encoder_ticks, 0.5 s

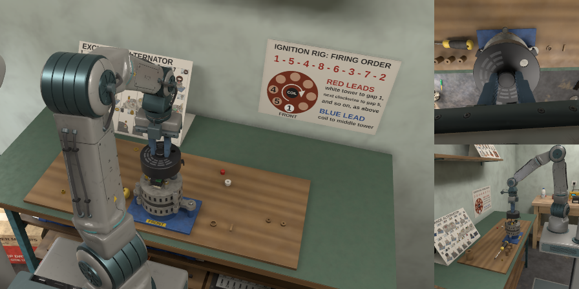R joints -67 6 -66 125 7 53 -6, 413 28 260, 0 0 -100, 6 -100 0, 27. Torso joints 590. Base. Camera -416 -314 1087, 73 17 -67, 26 -96 4
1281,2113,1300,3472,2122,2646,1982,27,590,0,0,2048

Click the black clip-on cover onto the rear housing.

1291,2157,1290,3493,2178,2612,1927,14,590,0,0,2048
